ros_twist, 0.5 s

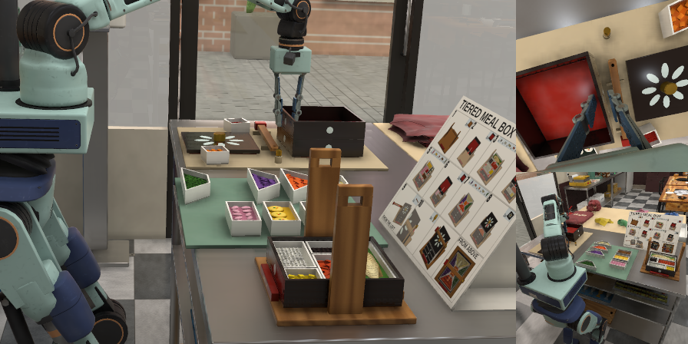R 577 412 92, 0 0 -100, -100 -6 0, 28. Base. Camera 201 -1730 578, 14 95 -28, 99 -13 5

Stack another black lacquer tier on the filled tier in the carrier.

twist: {linear: {x: 0.000, y: 0.000, z: -0.001}, angular: {x: 0.00, y: 0.00, z: 0.00}}
gripper: {position: 0.000}
cmd_vel: {linear: {x: 0.000, y: 0.000}, angular: {z: 0.000}}
